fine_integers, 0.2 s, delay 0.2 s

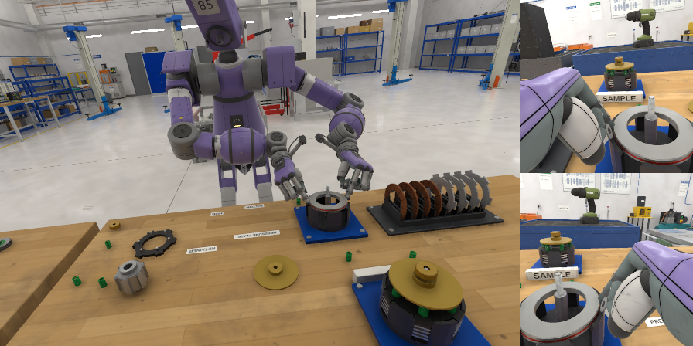R 529 179 77, 51 42 -75, 85 -41 34, 0, tips 21 44 80, 17 48 124, 6 44 74, -10 40 66. L 527 295 77, 50 -37 -79, -85 -38 -36, 0, tips 21 -44 80, 18 -48 125, 6 -44 75, -10 -40 66. Base. Camera 1115 47 440, -91 2 -41, 7 99 -9
52929,17915,7701,-23556,-16795,-10891,0,2111,4373,8034,1716,4771,12449,595,4381,7430,-973,4001,6636,52714,29523,7700,23974,-17449,10219,0,2119,-4391,8026,1762,-4776,12456,596,-4377,7456,-1011,-4036,6647,0,0,0

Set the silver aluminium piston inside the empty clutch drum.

52680,18526,4409,-23387,-16830,-10910,0,2155,4444,8041,1774,4122,12226,587,4368,7471,-973,4001,6626,52693,28871,4421,23808,-17468,10321,0,2117,-4439,8016,1878,-4089,12218,594,-4340,7506,-1013,-4037,6638,-3,15,1
